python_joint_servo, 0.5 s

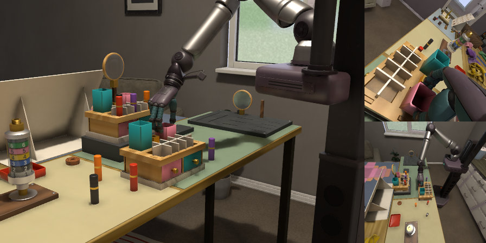R joints 7 66 44 103 -8 18 -81, 399 300 117, 0 0 -100, -21 98 0, 49, tips 16 12 124, 24 76 125, 6 76 125, -10 43 56, -22 42 51. Torso joints 842. Base. Camera -599 1088 452, 73 -64 -24, -65 -76 1
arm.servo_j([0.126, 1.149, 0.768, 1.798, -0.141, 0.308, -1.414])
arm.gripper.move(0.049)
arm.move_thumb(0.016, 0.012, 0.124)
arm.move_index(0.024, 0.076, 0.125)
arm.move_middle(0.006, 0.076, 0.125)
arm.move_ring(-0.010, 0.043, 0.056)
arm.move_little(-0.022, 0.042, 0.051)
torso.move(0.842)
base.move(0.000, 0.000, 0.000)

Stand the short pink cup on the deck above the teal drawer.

arm.servo_j([0.132, 1.140, 0.775, 1.805, -0.140, 0.311, -1.412])
arm.move_thumb(0.015, 0.011, 0.124)
arm.move_index(0.024, 0.078, 0.125)
arm.move_middle(0.006, 0.078, 0.125)
